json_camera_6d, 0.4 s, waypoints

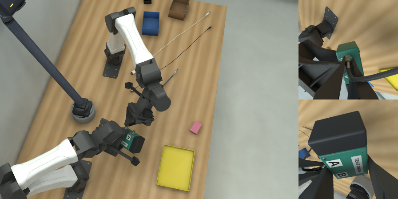R -91 146 1300, 24 -12 96, -36 91 21, 60. L -81 89 1309, -43 84 34, 82 21 53, 12. Camera 2168, 4 -48 -88
{"right": {"position": [-0.091, 0.146, 1.300], "rotation": [0.901, 0.398, -0.174, -0.362, 0.909, 0.206], "gripper": 0.060}, "left": {"position": [-0.081, 0.089, 1.309], "rotation": [-0.373, -0.510, 0.775, 0.822, 0.207, 0.531], "gripper": 0.012}}

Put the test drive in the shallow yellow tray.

{"right": {"position": [-0.091, 0.148, 1.301], "rotation": [0.897, 0.404, -0.179, -0.370, 0.908, 0.197], "gripper": 0.050}, "left": {"position": [-0.080, 0.091, 1.309], "rotation": [-0.816, -0.558, 0.147, 0.229, -0.079, 0.970], "gripper": 0.007}}
